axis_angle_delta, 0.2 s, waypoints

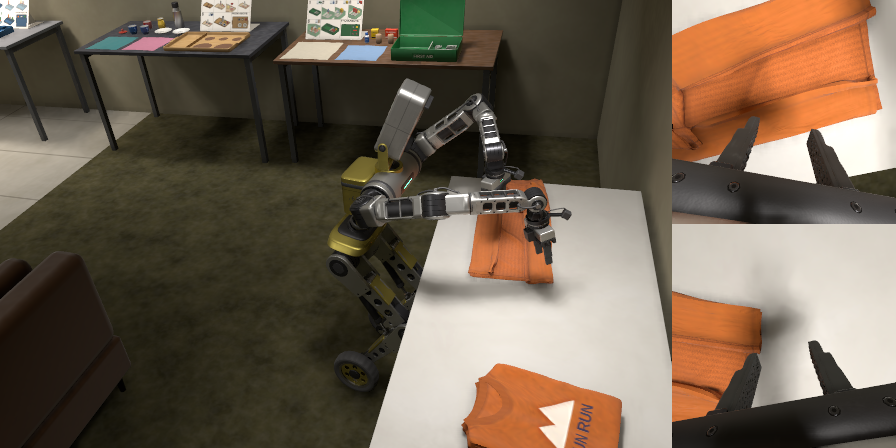R 629 -148 937, 23 4 -97, 61 -79 11, 55. L 427 52 958, 12 2 -99, -31 -95 -6, 55. Base. Camera 821 -1704 2133, -42 70 -57, 88 46 -9

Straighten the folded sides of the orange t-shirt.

right position: 0.1 1.2 -1.4; rotation: 0.31 -0.08 -0.95 6.9
left position: -0.2 -4.4 -1.8; rotation: -0.14 -0.15 0.98 6.6
base: 0.0 0.0 0.0
